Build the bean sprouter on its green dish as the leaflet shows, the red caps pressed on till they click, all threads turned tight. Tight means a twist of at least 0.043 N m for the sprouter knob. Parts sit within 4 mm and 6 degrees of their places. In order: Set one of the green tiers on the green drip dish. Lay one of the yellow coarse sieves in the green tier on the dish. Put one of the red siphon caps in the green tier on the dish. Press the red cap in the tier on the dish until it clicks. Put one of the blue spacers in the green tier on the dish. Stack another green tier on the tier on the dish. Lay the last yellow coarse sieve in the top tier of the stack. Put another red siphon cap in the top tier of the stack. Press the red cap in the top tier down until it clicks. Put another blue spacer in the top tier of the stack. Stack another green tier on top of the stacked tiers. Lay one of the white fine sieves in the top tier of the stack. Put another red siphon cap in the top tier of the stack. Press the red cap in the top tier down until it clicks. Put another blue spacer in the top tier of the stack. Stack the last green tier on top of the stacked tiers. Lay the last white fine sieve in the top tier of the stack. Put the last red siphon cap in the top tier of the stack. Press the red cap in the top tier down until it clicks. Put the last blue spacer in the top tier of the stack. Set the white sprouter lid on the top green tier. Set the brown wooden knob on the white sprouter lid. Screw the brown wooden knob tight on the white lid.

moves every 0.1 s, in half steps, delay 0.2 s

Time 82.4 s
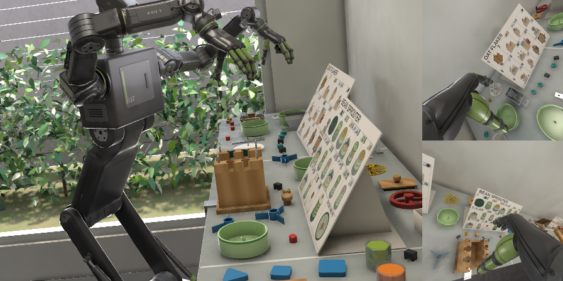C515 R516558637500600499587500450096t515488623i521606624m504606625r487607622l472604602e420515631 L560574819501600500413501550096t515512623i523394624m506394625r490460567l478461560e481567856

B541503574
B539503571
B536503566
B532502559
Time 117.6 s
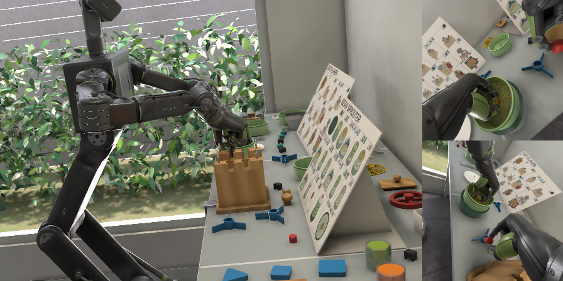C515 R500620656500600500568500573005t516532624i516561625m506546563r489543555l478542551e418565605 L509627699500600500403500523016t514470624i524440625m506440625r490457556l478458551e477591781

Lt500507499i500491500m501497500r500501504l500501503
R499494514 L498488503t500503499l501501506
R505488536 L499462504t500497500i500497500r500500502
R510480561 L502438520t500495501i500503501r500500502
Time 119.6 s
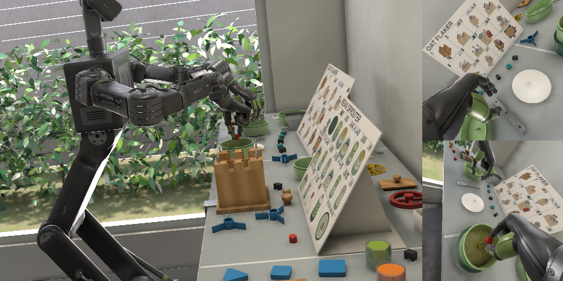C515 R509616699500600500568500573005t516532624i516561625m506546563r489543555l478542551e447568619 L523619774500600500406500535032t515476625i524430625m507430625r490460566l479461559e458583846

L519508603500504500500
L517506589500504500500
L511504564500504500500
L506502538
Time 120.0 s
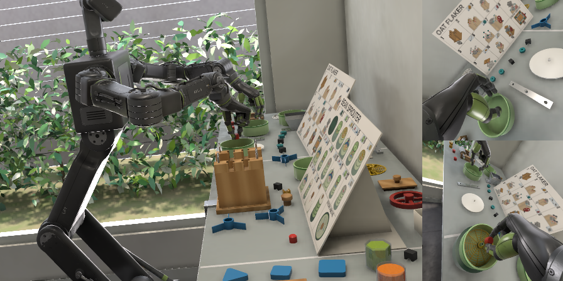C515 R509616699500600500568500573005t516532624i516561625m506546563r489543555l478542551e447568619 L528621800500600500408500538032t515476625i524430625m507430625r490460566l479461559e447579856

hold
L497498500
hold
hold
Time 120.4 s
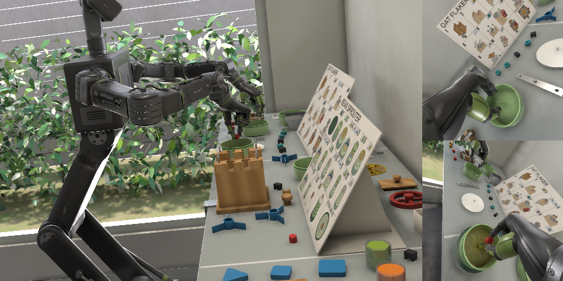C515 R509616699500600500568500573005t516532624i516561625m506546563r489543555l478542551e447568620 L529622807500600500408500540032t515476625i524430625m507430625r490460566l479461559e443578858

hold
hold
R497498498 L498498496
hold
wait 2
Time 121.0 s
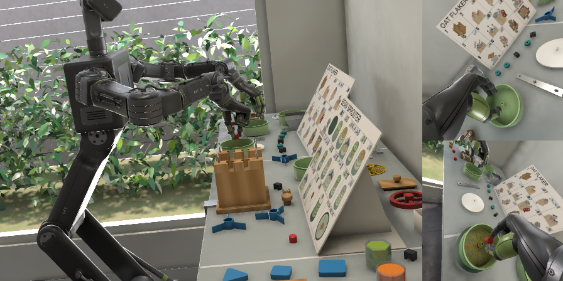C515 R509616699500600500568500573005t516532624i516561625m506546563r489543555l478542551e447568619 L529622807500600500408500540032t515476625i524430625m507430625r490460566l479461559e443578858

R498500499 Lt500502500i500497500
Lt499515502i500481500m500490501r500501505l500500501
R498498499 Lt500537497i499460494m499472499r498491529l500500515
Lt500550486i498453486m498455491r496456547l497480540
Lt501541483i497462483m498453484r496421535l492438539
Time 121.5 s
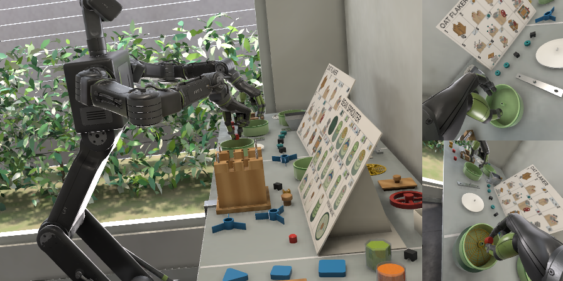C515 R509616698500600500568500573005t516532624i516561625m506546563r489543555l478542551e447568619 L529622807500600500408500540050t515486626i524418626m507424626r490461570l479462561e443578858

Lt497524485i498478487r496423508l490417507
Lt500509492m499485490r502453490l493437484
Lt500504496r502482491l499476484
Lr502493496l500492492
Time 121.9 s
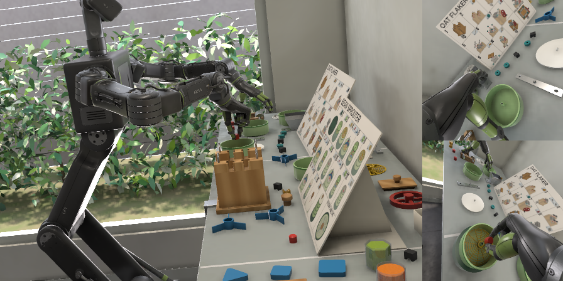C515 R509616698500600500568500573005t516532624i516561625m506546563r489543555l478542551e447568619 L529622807500600500408500540096t514534609i521372608m505373611r485380611l470390598e443578858

hold
hold
hold
hold
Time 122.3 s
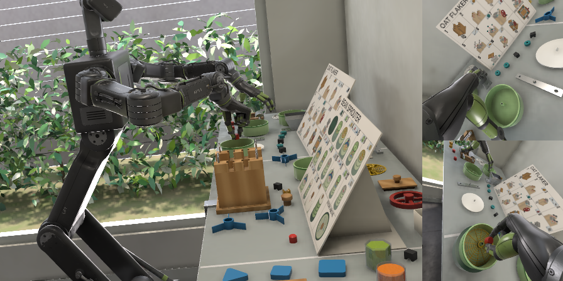C515 R509616698500600500568500573005t516532624i516561625m506546563r489543555l478542551e447568619 L529622807500600500408500540096t515536607i521370607m504370608r487369604l469375584e443578858

R497516498 L497518498t500495505i500506505m500505505r500505504l501503504e500500500
R497534498 L497540498
R497534498 L498550499i500506505m500505504r500505504l501503504
R498524499 L498548499i500501500m500501500r500503503l501503503
R498518499 L497536500t501498500i500502501m500501500r500502502
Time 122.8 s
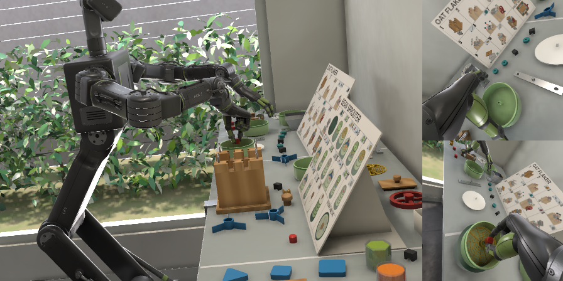C515 R508621698500600500568500573005t516532624i516561625m506546563r489543555l478542551e447570619 L529628806500600500408500540096t515532611i521375612m504374612r487373608l470378587e443579858

R498514499 L497522500t501500500i500501501m500501502
L497508500t500500499i500500501m500499500
R498500499 Lt500497502i500502501m500501500
L498498499t500499501i500501500m500501501
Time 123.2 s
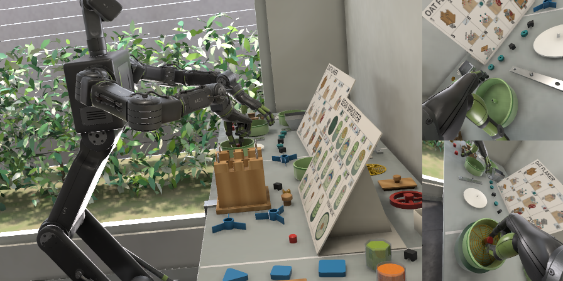C515 R509625698500600500568500573005t516532624i516561625m506546563r489543555l478542551e447572620 L529636806500600500408500540096t516530612i521377613m504375613r487376610l471381590e443582857

Li500502501m500502501
Rt502509498i501492498 Lt500502499i500503503m500504503r500505504l501502502
R497502500t500503499i500497499 Lt500497502m500505504
R497504500t500499500i500501500 Li500504503r500505504l501502502
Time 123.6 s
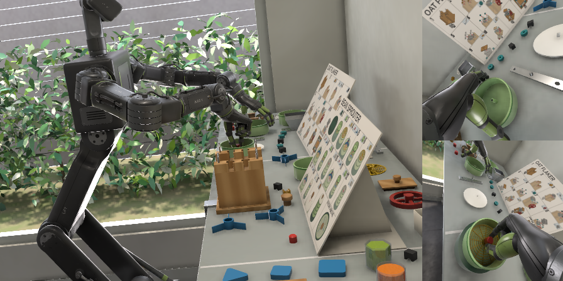C515 R509625698500600500568500573006t516532624i516561625m506546563r489543555l478542551e447572620 L529636806500600500408500540096t516529613i521379614m504377614r487376610l471381590e443582857

Rt500497500i500503500 Li500506504m500504504r500505504l500503503
R498498499t500495500i500505500 Lt499497502m500505504r500506504l500503503
R498488499t499493500i499507500m500498504r500498504l501498504 Lt499497502i500505503m500506503r500506504l500503503
R498474499t499495500i499505500m500499504l500499503 Lt500497502i501500500m500506503r500506503l500504503
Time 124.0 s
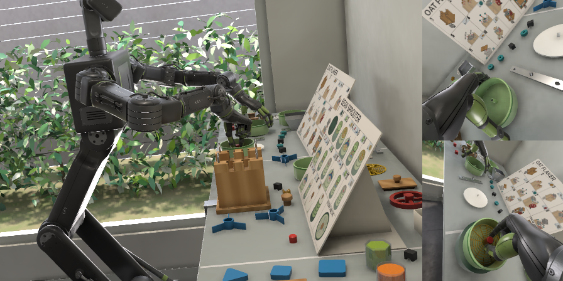C515 R509625698500600500568500573009t516530625i516563626m506546563r489543555l478542551e447572620 L529636806500600500408500540096t516526615i521384618m504382619r487383616l472384593e443582857

R496472502t499498500m500500505r500498507l501498505 Lt500496502i500499499m500506503r500506503l500505504
R494476505m500500503r500500504l500500503 Lt500496502r500506503l500505503
R495486504r500500502l500500503 Lt500496503m500505503r500505502l500505504
Rm500498504r500500502l501500502 Lt500498502i500499500m499500500r500505501l500505504
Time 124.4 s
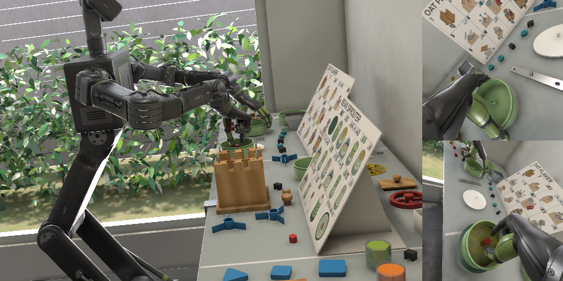C515 R508622698500600500568500573017t515524625i515569626m506544567r490541560l478540555e447571620 L529636806500600500408500540096t515522618i521386619m504389623r488390620l472388597e443582857

Rm500499504l501500502 Lt500498501i500501501m500501500r500499500
Rr500500502 Lt500493502i500504502m500502500
Rm500500502r500500502l500500501 Lt500490503i500505502m500504501
Rm500501502 Lt500492502i500504501r500501500
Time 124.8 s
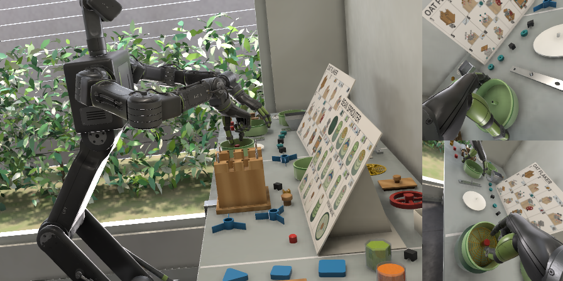C515 R508620699500600500568500573016t515524625i515569626m506543572r490541564l478540558e447570620 L529636806500600500408500540096t515520619i521386619m504390624r487393622l472395602e443582857

Rr500499501 Lt499492502i500506502m500509502r500503501l500502501
Rl501499501 L498496499m501510502
L498480499
L497462498t498494501
L495450486
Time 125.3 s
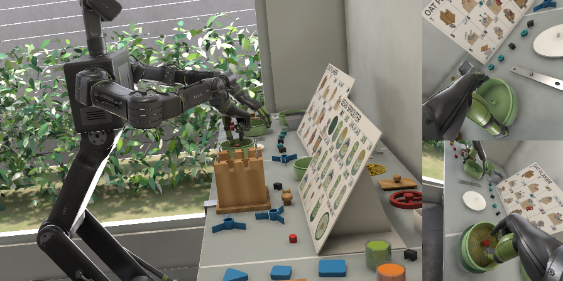C515 R508620699500600500568500573017t515524625i515569626m506543574r490540566l478539559e447570620 L529636806500600500408500540096t516515621i521389620m504389624r487392622l472397603e443582857

L490446467
L484452439
L478462417
L474468404t497495501r500504501
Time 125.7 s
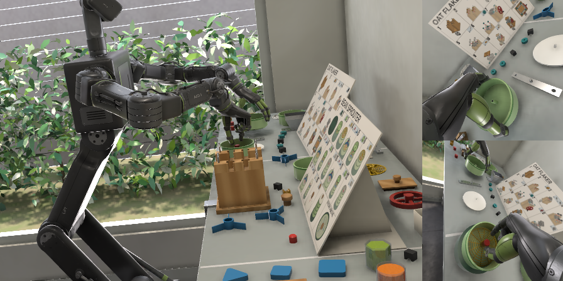C515 R508620699500600500568500573017t515524625i515569626m506543574r490540566l479539560e447570620 L528628804500600500408500540096t516515621i521389620m504389624r487392622l472397603e444579858

L472466399
L471466401e550504458
L472466402e554504451
L474466404e556504445
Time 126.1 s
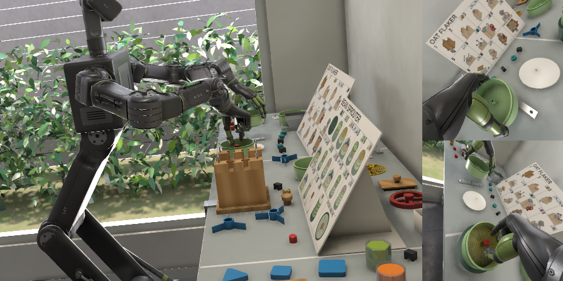C515 R508620699500600500568500573017t515524625i515569626m506543574r490540566l479539560e447570620 L523619783500600500408500539096t516515621i521389620m504389624r487393622l472397603e452581851

L474468409t496496501i500505502m501510502r501503501e553502442
L478474430
L484482452
L490490477
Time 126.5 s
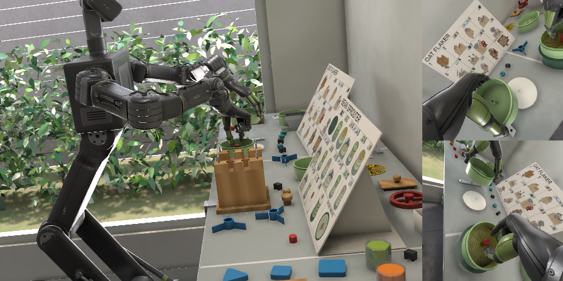C515 R508620699500600500568500573017t515524625i515569626m506543574r490540566l479539560e447570620 L518612762500600500408500539096t515515621i521389620m504390624r487393622l472397603e464582840

L495496494t499494501i499504502
hold
hold
L499498502
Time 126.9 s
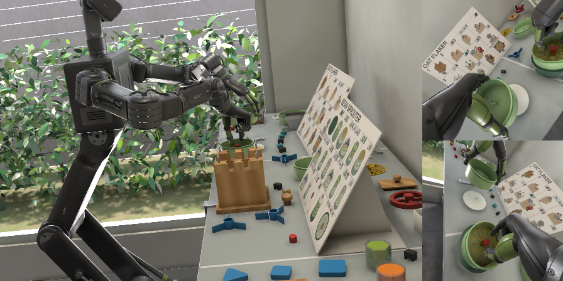C515 R508620699500600500568500573017t515524625i515569626m506543574r490540566l479539560e447570620 L516610756500600500408500539096t514516621i521389621m504390624r488393622l472397603e467582835

hold
L499498502
L499498504
hold
hold
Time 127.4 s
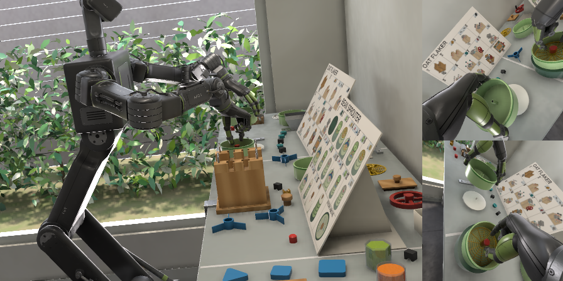C515 R508620699500600500568500573017t515524625i515569626m506543574r490540566l479539560e447570620 L516610756500600500408500540096t515516620i521389621m504390624r488393622l472397603e467582835

hold
Rt500506500i500494500
hold
Rt500506500i500494500 Lt499495501i499506502r500504501
Rt500505500i501494500
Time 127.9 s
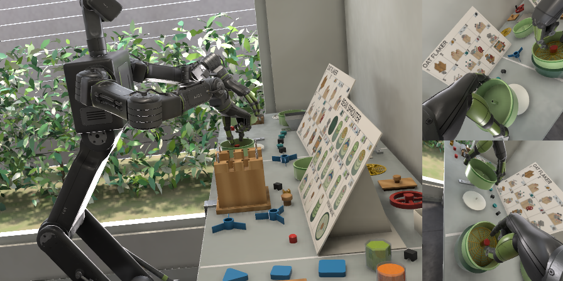C515 R508620699500600500568500573012t515527625i515566626m506543574r490540566l479539560e447570620 L516610756500600500408500540096t515516620i521389621m504390624r488393622l472397603e467582836

Rt500505500i501494500
Rt500505500i501494500
Rt500505500i501494500
Rt500505500i501494500
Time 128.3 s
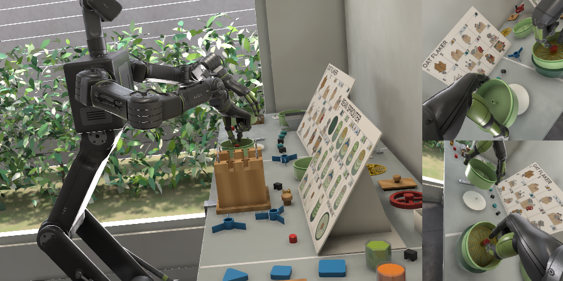C515 R508620699500600500568500573002t515534625i516559626m506544574r490540566l479539560e447570620 L516610756500600500408500540096t516516620i521390621m504391624r488394622l472397603e467582836

Rt500505500i501494500
Rt500505500i500496499
R499500502t500504499i500494498l500500499
R499506502t500506498i500495498m500500497r500501498l500500498
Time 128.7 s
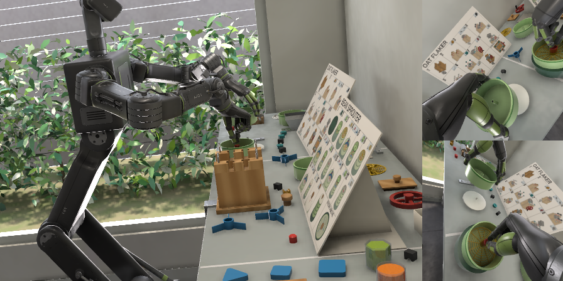C515 R508620699500600500568500573000t515539625i517552626m506544574r490540566l479539560e447570620 L516610756500600500408500540096t516516620i521390621m504391624r488394622l472397603e467582836

R497512500t500504499i500499500m500500498
R497514500t500504499i500501500m500500499r500500499
R497514500m500500501r500500501l500500501
R497520500t500509498i501493498
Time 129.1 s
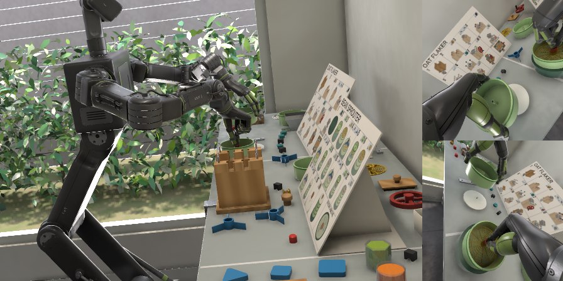C515 R508622699500600500568500573000t515539625i517550625m506544572r490541564l478539558e447571620 L516610756500600500408500540096t516516620i521390621m504391624r488394622l472397603e467582836

R497524500m500500499r500500499l501501499 L500498500
R498530499m500500497r500500497l501501498
R498534499l501500497 Lt497494502
Rt501509497m500500497r500501497l500500498
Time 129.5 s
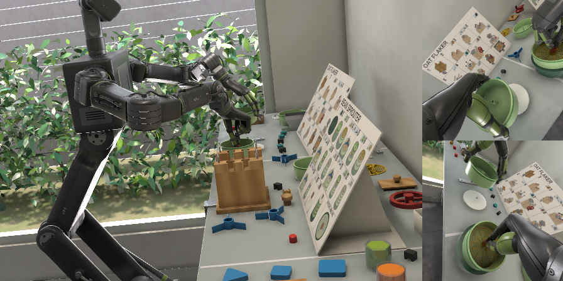C515 R508622699501600501568499573000t515539626i517550625m506544572r490541564l479539558e447572620 L515610756500600500408500540096t516516620i521390621m504391624r488394622l472397603e467582836

hold
hold
hold
R497512498t501507498i501496499
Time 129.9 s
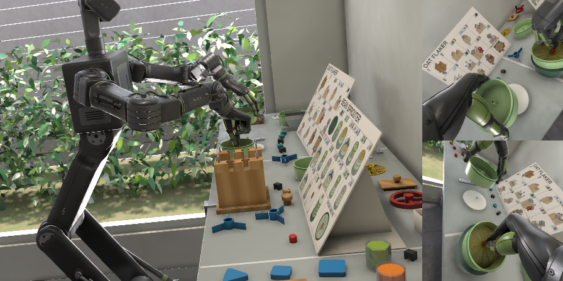C515 R508622699501600501568498573000t515538625i517550625m506544568r490541561l479540556e447572620 L515610756500600500408500540096t515517621i521390621m504390625r488394622l472397603e467582835

R497496498t501500499i500505500m500500503r500500502l500500501
R498490499t500490500i498514501m500500505r500498503l500500502
R496488499t500488499i498514500m500500505r500499505
R493490499i498514499r500499503l500500502
Ri499507499r500500502
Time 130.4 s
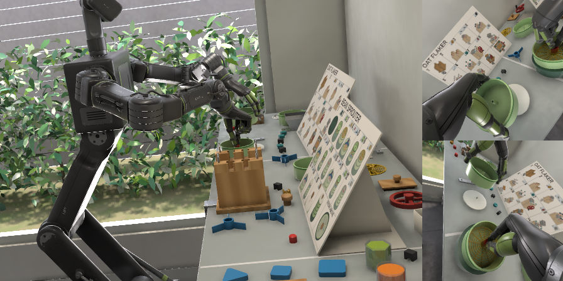C515 R509622699500600500568500573000t515537625i517554626m506543571r490541563l478540557e447571620 L517611756500600500408500540096t515517621i521390621m504390625r488394622l472397603e467582835

Rt500498500l501500501
R497500500i500501500l501500501
R497508500
R497518500
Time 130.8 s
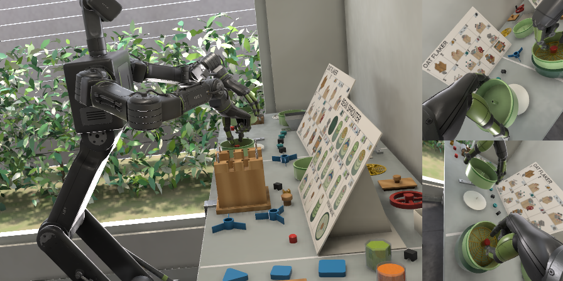C515 R508621699500600500568500573013t515527624i515566625m506544574r490540566l478540558e447571620 L516610756500600500408500540096t515517621i521390621m504390625r488394622l472397603e467582836

R500520500
R499518502
R497510500 Lt499493501i499504501m502509501r500503501
hold
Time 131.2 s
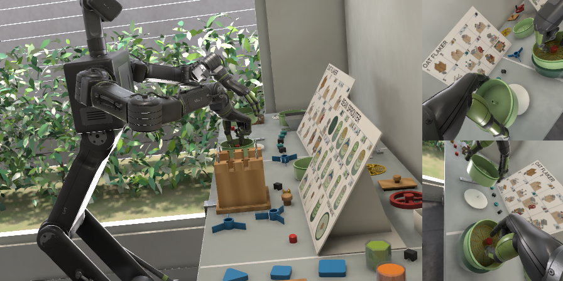C515 R508624699500600500568500573014t515526624i515567625m506544574r490540566l479540559e447572620 L516610756500600500408500540096t515517621i521390621m504390625r488394622l472397603e467582836

hold
hold
Rt500505500i500496500
hold
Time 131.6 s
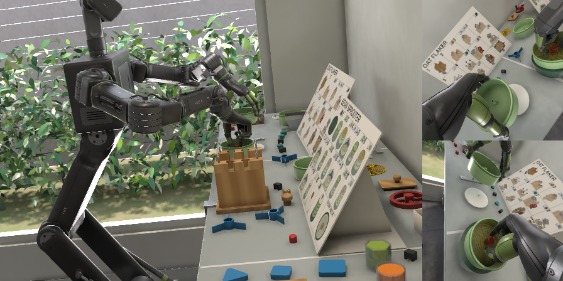C515 R508626698500600500568500573014t515526624i515567625m506544574r490540566l479540559e446573620 L516610756500600500408500540096t516516620i521390621m505390624r488394622l472397603e467582836

Rt500505500i500495500
Rt500504500i500495500
Rt500504500i500499500
Rt500502499i500497499
Rt500506498i501493498m500500498r500500498l500500499
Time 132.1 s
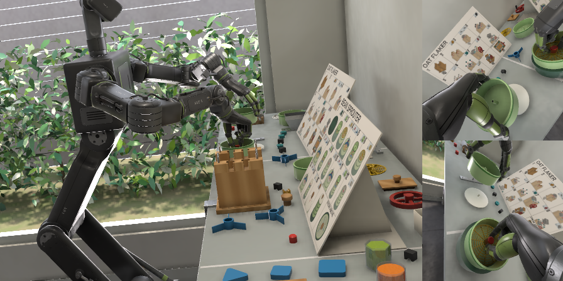C515 R508626698500600500568500573007t515531624i515563626m506544574r490540566l479540559e446573620 L516610756500600500408500540096t516516620i521390621m505390624r488394622l472397603e467582836

Rt501510496i502488496m500500497r500500497l500500497
Rt501511497m500500497r500500497
R497494500t501511497i502489497m500500497r500500497l501501498
R497490500m500500497r500500497l501501498 Lt496494501i500504502
Rm500500497r500500497l501501498
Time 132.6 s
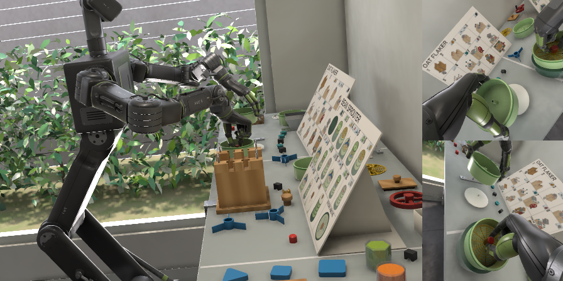C515 R508626698500600500568500573005t515532624i516561625m506544571r490540563l479540557e446573620 L516610756500600500408500540096t516516620i521390621m505390624r488394622l472397603e467582836

Rm500500497r500500497l500500498
hold
Rt502511497m500500497r500501497l500500498
hold
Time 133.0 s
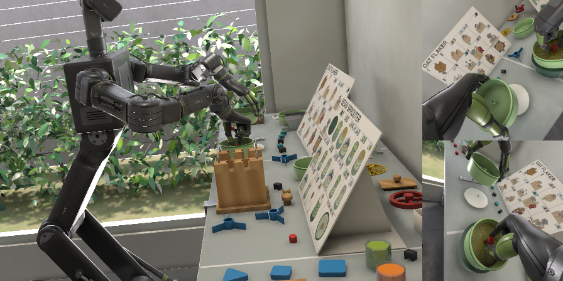C515 R508625698500600500568500573005t515533624i516561625m507544568r490540561l479541554e446573620 L516610756500600500408500540096t515516620i521389621m505390624r488394622l472397603e467582836

Rm500500497l500501498
hold
Rt501510497i501490497r500501499 Lt499494502i499505502m500509502
R497500500t500504499i500496499
R497504500t500499500i500501500m500500501r500500501l500499501
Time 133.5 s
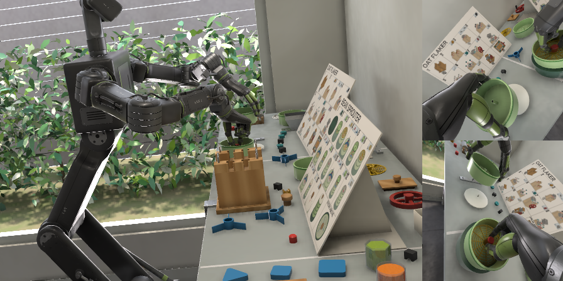C515 R508625698500600500568500573005t515533624i516561625m507544564r490541557l478541552e446573620 L516610756500600500408500540096t515516620i521389621m505390624r488394622l472397603e467582836

Rt500497500i500502500r500499501
Rt500495500i500504500
R500482500t500487500i500513500m500499503r500500502l500500502
R502460501t500487500i500515500m500498504r500500502
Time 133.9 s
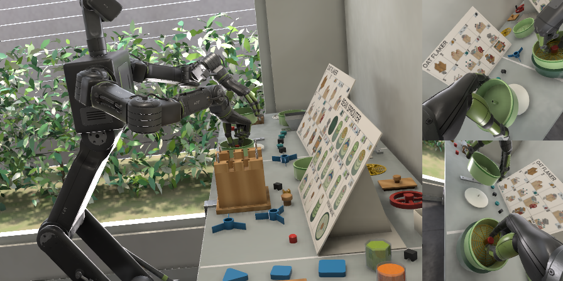C515 R508626698500600500568500573007t515531624i516562626m507544564r490541557l478541552e446573620 L516610756500600500408500540096t515516621i521389621m504390625r487394622l472397603e467582836

R520448503500498500500i500510500m500500506r499501505l501499505
R548450504500496500500m500500506r500500504e534478524
R573470507500492500500m499501505l500500503e544482534
R588496508500490500500r500500502l500500502e550498547
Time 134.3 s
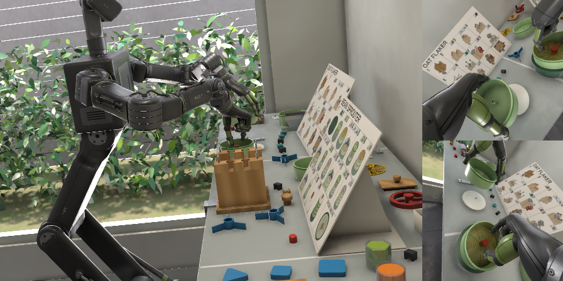C515 R510619698500600500568500573027t515518624i516577626m507543569r490541560l478540555e448571620 L516610756500600500408500540096t515516621i521389621m504390625r487394622l472397603e467582836

R591520507501490498500r500500502
R588534508501490498500m500500501
R581544507500490497500r500500502l500499501
R572548505500490497500
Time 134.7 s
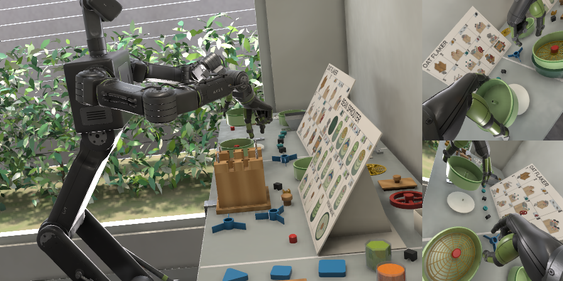C515 R528618700500600500563500578029t515516624i516577626m506544573r490541564l478540559e458570630 L516610756500600500408500540096t515516621i521389621m504390625r487394622l472397603e467582836

R555544505500492500500
R536534503
R517520501500498497500
hold
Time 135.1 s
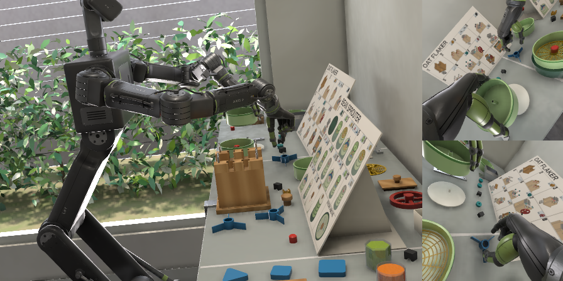C515 R545628701499600500557500582029t515516624i516577626m506543574r490541566l478539560e467576644 L516610756500600500408500540096t515516621i521389621m504390625r487394622l472397603e467582836

hold
hold
R501520498
R501540498500498500500
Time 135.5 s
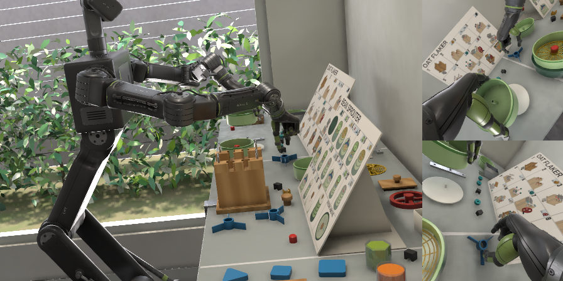C515 R547630701500600500556500583029t515516624i516577626m506543574r490541566l478539560e468577647 L516610756500600500408500540096t515516621i521389621m504390625r487394622l472397603e467582836

R498546499
R498542499
R497534500
R497520500 Lt497494501i500506502m502509501
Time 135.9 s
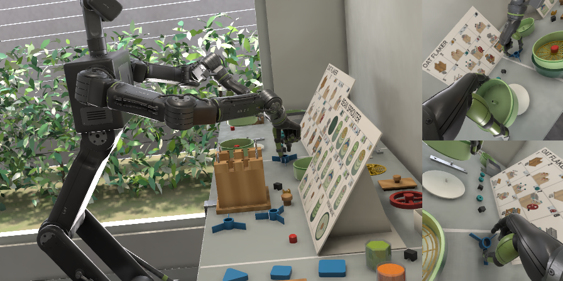C515 R548636701500600500555500583029t515516624i516577626m506543574r490541566l478539560e468581649 L516610756500600500408500540096t515516621i521389621m504390625r487394622l472397603e467582836

R497508500
hold
hold
Ri499500499
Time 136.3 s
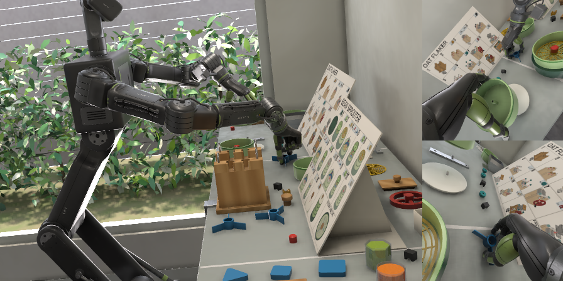C515 R548643701500600500555500583029t515516624i516577626m506543574r490541566l478539560e468583651 L516610756500600500408500540096t515516621i521389621m504390625r488394622l472397603e467582836

Rt500505500i499495499
R494494498
R491486498i500496500
Rt500504500i500496500e502488494
R496492499t500504500
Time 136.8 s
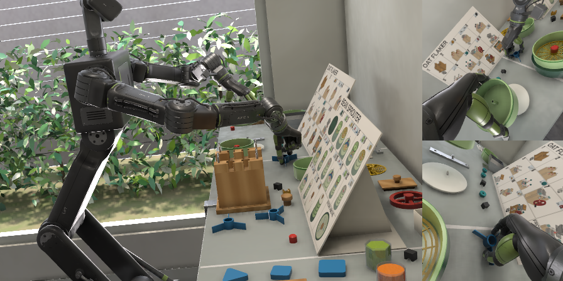C515 R548643701500600500555500583027t515517624i515575625m506543574r490541566l478539560e468583650 L516610756500600500408500540096t515516621i522390621m505390625r488394622l472397603e467582836

Ri500496500
Rt500504500i500496500
Rt500504500
Rt500504500i500496500
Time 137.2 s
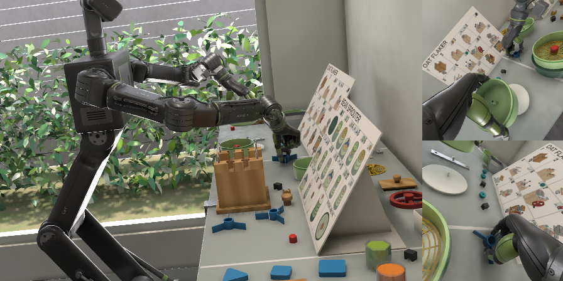C515 R547641700500600500555500583019t515523624i515571625m506543574r490541566l478539560e468582649 L516610756500600500408500540096t515516621i522390621m505390625r488394622l472397603e467582836

Rt500504500
R497494500t500499500i500501500
R497478500t500504499i500496499m500500499r500500499
R497456500t500508498i501492498m500500497r500500497l501501498
